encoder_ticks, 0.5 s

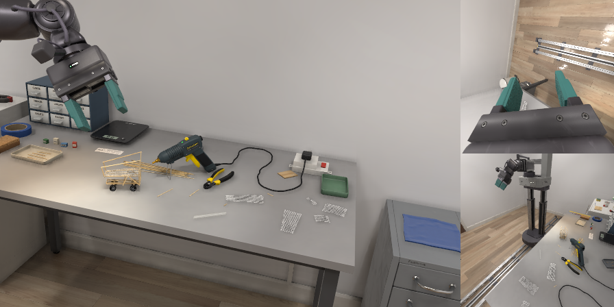R joints -23 24 24 -35 -64 -78, 573 116 443, 60 -30 -74, -79 -41 -47, 60. Torso joints 859. Base. Camera 952 -526 694, -21 89 -39, 96 26 7
1791,24,24,1655,1317,1156,60,859,0,0,2048

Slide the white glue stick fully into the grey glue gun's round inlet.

1706,18,18,1638,1334,754,60,859,0,0,2048
